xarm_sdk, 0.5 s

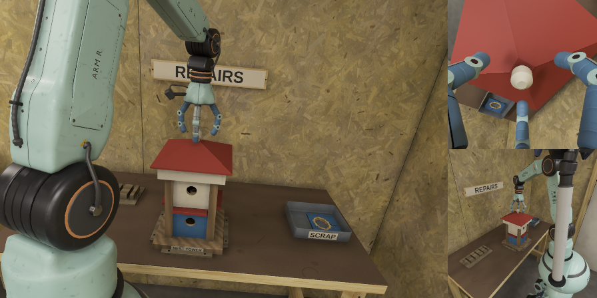R 404 -146 360, 0 1 -100, 100 1 0, 89, tips 0 -52 146, 45 26 147, -46 26 147. Base. Camera -339 -224 610, 93 -1 -37, 3 -100 9
arm.set_servo_cartesian([403.7, -146.2, 359.5, -179.8, -0.6, 90.6])
arm.set_gripper_position(531)
arm.move_thumb(0.0, -52.4, 146.4)
arm.move_index(45.2, 25.9, 146.7)
arm.move_middle(-45.5, 26.3, 146.7)
base.move(0.0, 0.0, 0.0)

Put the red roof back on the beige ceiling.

arm.set_servo_cartesian([380.1, -145.7, 422.1, -179.8, -0.6, 90.6])
arm.set_gripper_position(535)
arm.move_thumb(0.0, -52.6, 146.4)
arm.move_index(45.5, 26.1, 146.7)
arm.move_middle(-46.5, 26.3, 147.0)
base.move(0.1, 0.0, 0.0)
